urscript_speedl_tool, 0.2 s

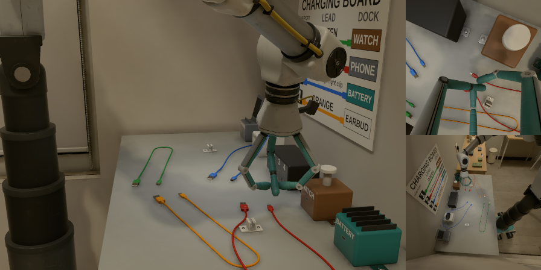R 138 329 745, 0 98 18, 3 18 -98, 24, tips 0 26 172, 13 7 167, -13 7 167. Base. Camera 362, 0 27 96, 100 0 0

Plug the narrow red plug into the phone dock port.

speedl(in_tool([0.000, 0.000, 0.000, 0.00, 0.00, 0.00]), a=5)
rq_move(208)
set_thumb([0.000, 0.047, -0.022])
set_index([0.000, 0.000, 0.000])
set_middle([0.000, 0.000, 0.000])
set_base([0.000, 0.000, 0.00])
